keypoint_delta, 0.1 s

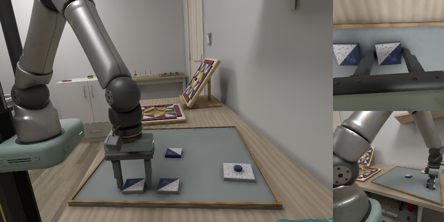R -103 311 471, 0 100 0, -100 0 4, 62. Base. Camera 337, -2 27 96, 100 7 0

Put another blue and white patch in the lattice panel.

R501500500487500500513500499 B500500500
